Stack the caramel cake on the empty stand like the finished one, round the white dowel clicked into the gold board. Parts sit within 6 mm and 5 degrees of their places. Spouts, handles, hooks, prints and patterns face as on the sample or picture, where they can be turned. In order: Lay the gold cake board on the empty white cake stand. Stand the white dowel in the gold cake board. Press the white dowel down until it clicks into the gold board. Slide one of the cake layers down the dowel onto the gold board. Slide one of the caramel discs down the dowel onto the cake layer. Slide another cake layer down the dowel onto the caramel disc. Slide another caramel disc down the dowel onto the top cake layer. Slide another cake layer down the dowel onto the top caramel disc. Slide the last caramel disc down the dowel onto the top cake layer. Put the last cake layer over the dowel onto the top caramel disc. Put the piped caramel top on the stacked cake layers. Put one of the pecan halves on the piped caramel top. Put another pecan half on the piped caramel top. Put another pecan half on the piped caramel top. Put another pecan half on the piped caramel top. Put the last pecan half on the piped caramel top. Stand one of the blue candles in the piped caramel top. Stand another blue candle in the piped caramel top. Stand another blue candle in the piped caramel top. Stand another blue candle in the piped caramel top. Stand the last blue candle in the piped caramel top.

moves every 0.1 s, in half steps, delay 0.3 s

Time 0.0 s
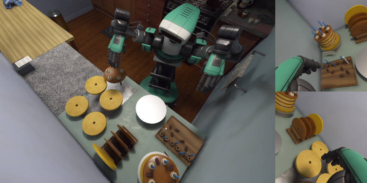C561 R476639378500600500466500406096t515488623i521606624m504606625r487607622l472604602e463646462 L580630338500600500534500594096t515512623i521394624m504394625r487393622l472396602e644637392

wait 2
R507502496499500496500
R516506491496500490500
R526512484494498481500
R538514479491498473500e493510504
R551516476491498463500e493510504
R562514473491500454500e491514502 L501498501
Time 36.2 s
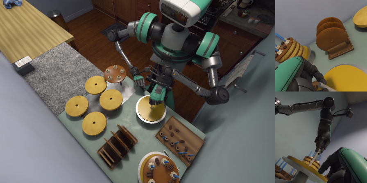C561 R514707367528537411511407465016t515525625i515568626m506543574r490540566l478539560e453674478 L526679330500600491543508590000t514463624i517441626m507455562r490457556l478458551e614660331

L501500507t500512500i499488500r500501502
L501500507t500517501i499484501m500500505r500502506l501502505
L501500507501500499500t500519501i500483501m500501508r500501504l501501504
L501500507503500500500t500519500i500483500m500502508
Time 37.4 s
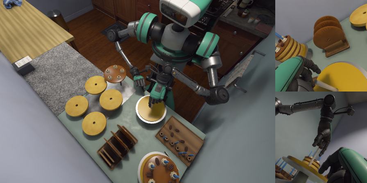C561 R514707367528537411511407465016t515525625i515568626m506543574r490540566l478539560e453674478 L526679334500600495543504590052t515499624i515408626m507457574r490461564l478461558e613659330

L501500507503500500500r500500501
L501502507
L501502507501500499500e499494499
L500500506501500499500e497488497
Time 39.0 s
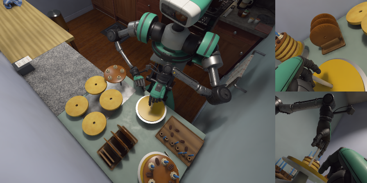C561 R514707368528537411512407465016t515525625i515568626m506543574r490540566l478539560e453674478 L526682337499600499543501590052t515499624i515407626m507457574r490460566l479461559e615658330

L501524501506500497500
hold
hold
L500514500
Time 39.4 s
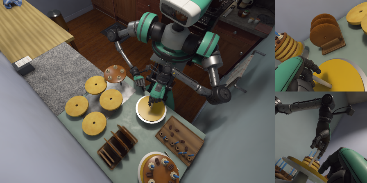C561 R514707368528536411512407465016t515525625i515568626m506543574r490540566l478539560e453674478 L526683337499600497543503590052t515499624i515407626m506456574r490460566l479461559e615658330

L500504500
L500494500
L501486499m501500500
L500486500
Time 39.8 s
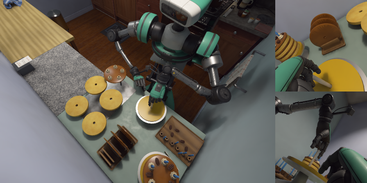C561 R514707368528537411512407465016t515525625i515568626m506543574r490540566l478539560e453674478 L526683337499600498543502590052t515499624i515407626m506456575r490460566l479461559e614658330

hold
hold
hold
hold
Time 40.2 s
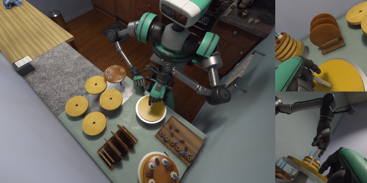C561 R514707367528537411512407465016t515525625i515568626m506543574r490540566l478539560e453674478 L526681337500600500543500590052t515499624i515407626m507456575r490460566l479461559e614658330

hold
L500490500
L500478500
R499498499500502500500 L500462500e496468493
R499492493501504499500t500499500i500502500 L496456498500500503500t500503500i500497500e498454491
R498474480502510496500t500493500i500507500 L485464498498500507500e495464494
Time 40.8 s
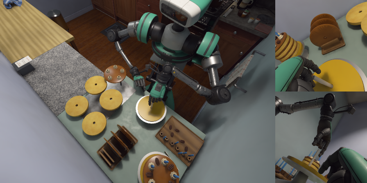C561 R514707367528537411512407465016t515525625i515568626m506543574r490540566l478539560e453674478 L526679337500600500543500590052t515499624i515407626m507456575r490460566l479461559e613657330

R492456464505518493500t500487500i500513500 L472478496498502510500
R481444450510526491500t500484500i500516500 L458488495498504513500
R470438443515532489500t500482500i500517500 L447494492498506515500
R457438444519532488500t500485500i500515500e500512479 L437498490501506516500
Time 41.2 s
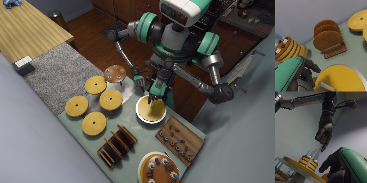C561 R513702363522537410506407463025t515519625i515575626m506543574r490540566l478539560e454676477 L523672336496600499544502590056t515502624i515404626m507456575r490460566l479461559e612650329

R447446448523530487500e491502473 L434500490503508516500
R437454454526528484500e484490471 L431500489506510513500
R430462458528526483500e479478468 L430502488508512512500
R424468466529522484500e476466473 L430504488509514510500
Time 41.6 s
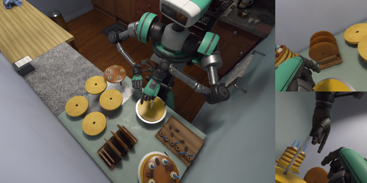C561 R504691352507548412490413452054t515500625i515595626m506543574r490540566l478539560e454678473 L510671334486599500547507588056t515502624i515404626m507456575r490460566l479461559e606652329

R419474470531520483500e476460479 L430506488508516509500
R416482479532518482500e475454485 L431508489508516509500
R414488483532516479500e478450490 L434512490510518508500
R410494490534514478500 L438516488511518506500
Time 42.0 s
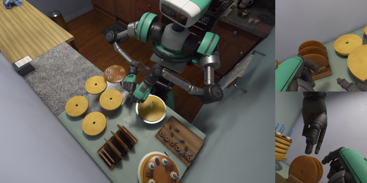C561 R489684344500564423471427438056t515499625i515595626m506543574r490540566l478539560e449672468 L495672332480598508555505583056t515502624i515404626m507456575r490460566l479461559e599653330

R410496495534512478500 L440516487508518506500
R412502504534510478500 L444522489508520506500
R412504510534508478500 L448524488508520506500
R413508517534506478500 L454528488507520505500
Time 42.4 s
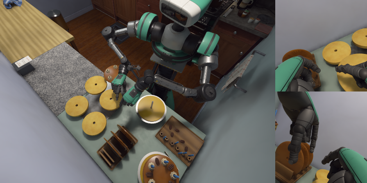C561 R470683342503580440455448427056t515499625i515595626m506543574r490540566l478539560e445662467 L482674330477596518565501576056t515502624i515404626m507456575r490460566l479461559e591655332

R417512524532506476500 L460534488505520506500
R422516536532506476500 L468540488504520504500
R429520540532504479500 L476542489503518506500
R446518538526502484500 L485534492500514506500
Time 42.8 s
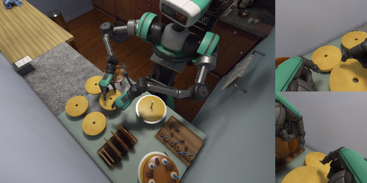C561 R452685346515591460444474421056t515499625i515595626m506543574r490540566l478539560e444654468 L472680328478594526576500565056t515502624i515404626m507456575r490460566l479461559e584657335

R465514529519502488500 L493526495498510504500
R484506518 L499512499500506503500
hold
hold
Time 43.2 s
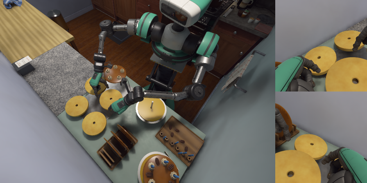C561 R440689354525594477441496420056t515499625i515595626m506543574r490540566l478539560e443652470 L468688326478593529583502556056t515502624i515404626m507456575r490460566l479461559e582661337

hold
R500518497 L501518501
R500534497 L500536503
R501540499 L498542504
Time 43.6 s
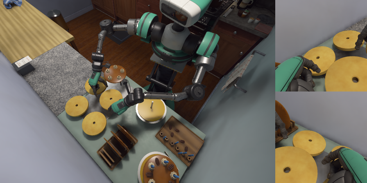C561 R440689355526594478440498420056t515499625i515595626m506543574r490540566l478539560e443652470 L468688326478593529583502556056t515502624i515404626m507456575r490460566l479461559e582661337

R504534496 L496532504
R509520492 L492520510
R513506488 L489506515
R515498487 L488500516
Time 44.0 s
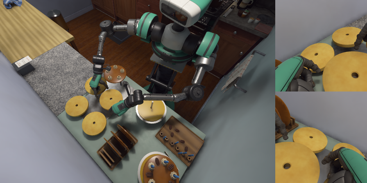C561 R440696354526594478440498420056t515499625i515595626m506543574r490540566l478539560e444654470 L468696326478593529583502556056t515502624i515404626m507456575r490460566l479461559e583665338

R513498488 L491498514e492492500
R510500491501500499500t503501500 L492500510t502498501
Rt506501501i500501500 L495500507m500500499r500500499l500500499
Rt506502501m500500499r500500499l501500499 L497500506500500500500m500500498
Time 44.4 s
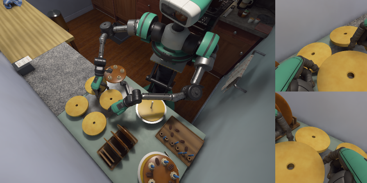C561 R442697352525594478440498420058t510497624i515595626m506543574r490540566l478539560e444655467 L466696329478593529583502556057t511502624i514404626m507456575r490460566l479461559e581665339

Ri501500500
R504498499 L497500506r500500499
R506488497m500500499l500500499 L497490506
R509476495499502501500 L500478506t505498500
R526464490499506501500 L513464499501504501500
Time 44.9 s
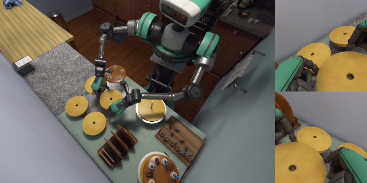C561 R443697351526594479441499420060t509495624i514596626m506543573r490540565l479539559e444656467 L466696329478593529583502556056t510502624i514405626m507456573r490460565l479461559e581664339

R547454487500508500500r500501499e495492483 L531454493501508501500
R567450485499512499500 L549450488501510501500
R580450484499514499500 L560450486500514500500m500500499
R593450486499518499500 L570448485500518500500
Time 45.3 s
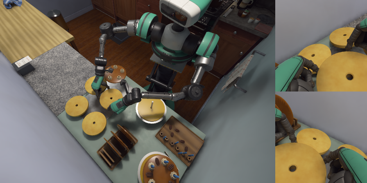C561 R445693351525594479439498421060t508495623i514596626m506544572r490540565l479539558e443655465 L467692328479593530584502554056t509501624i514404626m507456573r490460565l479461559e583662337

R603448488500520500500 L577448484501520501500
R610448487500522500500 L583450484501520501500
R615452487500522500500 L587454483501522499500
R615458487500522500500 L587458486501522499500e562486487
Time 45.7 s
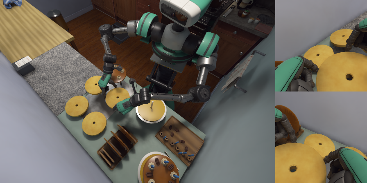C561 R462683348523594476431498428060t508495623i514596626m506544572r490541564l479539558e443656456 L481682324482593531589502545056t509501624i513404626m507456572r490460565l479461559e594661333

R610464487499520499500 L583464487503522500500
R600472488499518499500 L576472488501520501500
R587478489500518500500e533490403 L567480491501518499500
R581486488500516500500e533472414 L561484493501516499500
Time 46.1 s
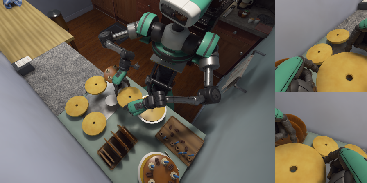C561 R484674346519594473421498439060t508495623i514596626m506543572r490541564l479539558e446658436 L499673320487593533595502532056t508501624i513405626m507456572r490460565l479461559e607659330

R578488488500516500500e532456419 L560488492503516500500
R581492488499516499500e538450423 L560494492501516501500
R578498488500516500500e542450427 L560500492500516500500
R567502488500514500500e540454440 L551500494501514499500
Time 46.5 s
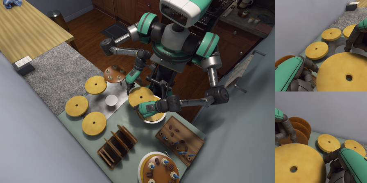C561 R501671344516594471414498449060t508495623i514596626m506543572r490541564l479539558e453654418 L513670317491593535598502520056t508502623i513405626m507456572r490460565l479461559e616658330

R550504490500510500500e533462456 L540502496501510499500
R527502494499506499500e520478477 L520502501501506499500
hold
R500498497 L498500507
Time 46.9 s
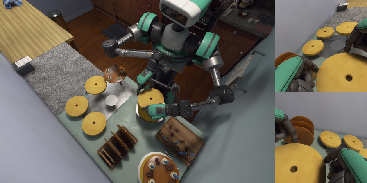C561 R516671343512594469409498458060t508495623i514596626m506543572r490541564l479539558e461645406 L525670315494593536599502510056t508502623i513405626m507456572r490460565l479461559e622659331

hold
hold
R500504497e499494501 L498506504
R499516499e496490504 L497516503
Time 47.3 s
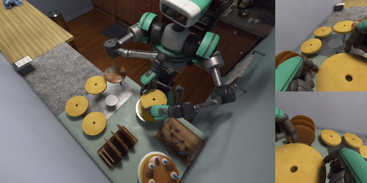C561 R518671342512594469409498459060t508495623i514596626m506543572r490541564l479539558e462644405 L526670314495593536600502509056t509502623i513405626m507456572r490460565l479461559e622659331

R497534497e493482507 L496534504
R497550497e491476508 L497550506
R499558499e498474504 L498562504
R499562499e501490501 L500566503
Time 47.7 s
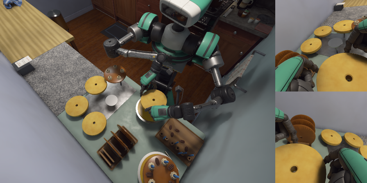C561 R518674342512594469409498459059t509496624i514596626m506543572r490541564l479539558e461642406 L526673314495593536600502509056t509502624i514405626m507456572r490460565l479461559e623660332

R500564497e501510499 L501566504
R499564499e503524497 L500566506
R499556499e503524497 L498556504
R499542501 L499542501
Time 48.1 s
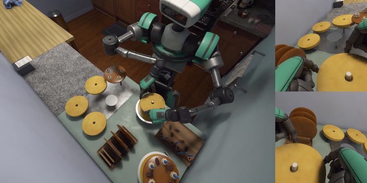C561 R517686342512594469409498459059t509496624i514596626m506543572r490541564l479539558e460640407 L526685314495593536600502509056t509501624i514405626m507456572r490460565l479461559e624665334

R497524511t506502501i501501500r500500501 L505524493t506500501i501499500m500500501
R498508521t505501501m500500501l500500501 L508510482t505502501i501498500r500500501l500500501
R496500525t504499501i500502500m500500502r500500502 L510500478t504503501m499500502
R496500522t501499500 L507500481t501503500i500498500r500500501
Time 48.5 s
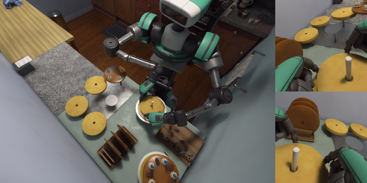C561 R517697343512594469409498459059t510496624i515596626m506543572r490541564l479539558e460644407 L526696314495593536600502508056t510501624i514404626m507456572r490460565l479461559e625668335

L505500487m500500501
R498500504
hold
L500498500
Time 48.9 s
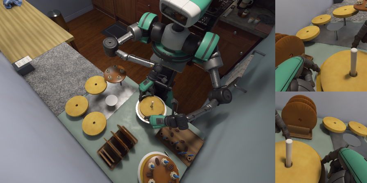C561 R517697347512594468409498459060t515496625i515598626m506543574r490541566l478539559e458644409 L527697310495593536600502509060t515504625i515402626m506456574r490460566l479461559e624668335

hold
R500494503 L500494497
R498486507 L500486494
R492474510 L502472487
R485464508500496500500t500502500i500498500 L501460480499496501500t500497500i500502500
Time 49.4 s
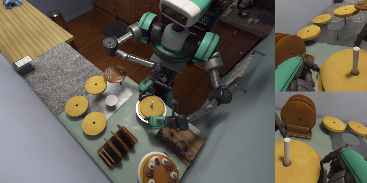C561 R516697347512594468409498459060t515496625i515598626m506543574r490541566l478539559e458644409 L527697309495593536600502509061t515505624i515401626m506456574r490460566l479461559e624668335

R471464491499492499500t500508500i500493500 L493456471496488498500t500492500i500507500
R453470472497488497500t500511500i500489500e468478545 L483460464492482497500t500488500i500511500
R439480453496486496500t500511500i500490500e469482549 L475468458490476495500t500489500i500510500
R431488441496484496500t500511500i500490500e474494548 L470478455490472495500t500489500i500509500
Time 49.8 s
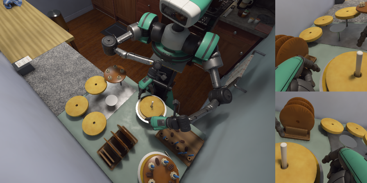C561 R514692348513594469409498458058t515497625i515597626m506543574r490541566l478539559e455642413 L528690306494593535599502511058t515503625i515403626m506456574r490460566l479461559e623665333

R427494434494484497500t500510500i500490500e480500540 L466484450489470497500t500489500i500510500
R425498433494484497500t500510500i500490500e484504533 L463490447489470497500t500490500i500510500
R423504430494484497500t500509500i500489500e489508524 L460496444489468497500t500491500i500510500
R419506425494484497500t500509500i500494500e492508518 L458498441487466495500t500492500
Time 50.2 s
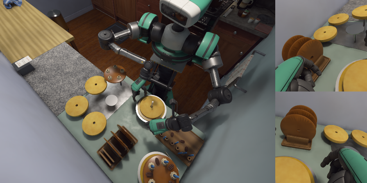C561 R502688338519593468414500448037t515511625i515583626m506543574r490541566l478539559e449639423 L522684297492596528596500528038t515489625i515416626m506456574r490460566l479461559e618661331

R415514424496486496500t500502500i500494500e497512506 L458508441487464495500t500498500i500506500
R416518422495486494500t500503500e502514496 L456512440487464495500t500497500
R423528427493484495500t500504499i500492499m500500499e505518490 L460524444489468494500t500497499i500506499
R430530434493484495500t500502500i500499500m500501500e508518485 L464528449492470494500t501491498i501510497m500500498r500499498l500500498
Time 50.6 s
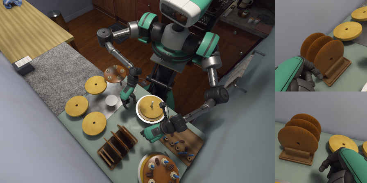C561 R486689323525591468421500439021t515522625i515572626m506543574r490541566l478539559e448641426 L514684284490598519587500549021t515478625i515427626m506456574r490460566l479461559e609657330

R442534448494486497500t500501500i500501500m500500501e509520483 L472532460493476495500t500499500i500500499m499500500r500500501l500501500
R455536460494490497500m500500501e509520483 L479536471495480494500i500497501m500500501r500500501l500500501
R473528470496492498500 L487528482496488496500
R485520484 L493518490497492497500
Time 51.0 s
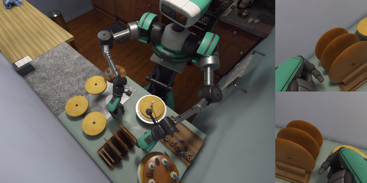C561 R470694309532589468428501430016t515524624i515568626m506544574r490541566l478539559e449644423 L506689273490599511574500568011t515473623i516436624m507456573r490460565l478461558e597655331

R496508493499498499500 L499508496
hold
hold
hold
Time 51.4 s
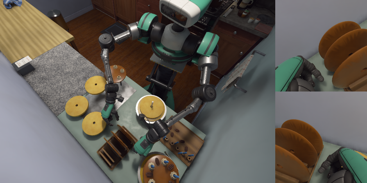C561 R465699303534588468432500427017t515524625i515569626m506544575r490541566l478539559e451647420 L504694269493599508568499574017t515475624i515431626m507457574r490460566l478461560e593655332

R504508496 L494508505
R510514491t500504500i500496500 L488516511t500497500i500504500
R519518483t500506500i500494500 L479522519501500501500t500494500i500506500
R527514476t500506500i500494500 L475520523i500507500
